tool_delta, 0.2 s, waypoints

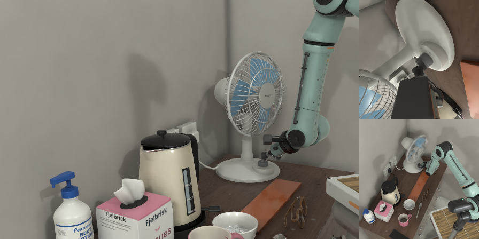R 243 391 1138, -61 59 53, 32 80 -51, 40. Camera 454, -1 22 98, 100 5 0

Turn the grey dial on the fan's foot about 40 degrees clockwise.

R500499497500500500500
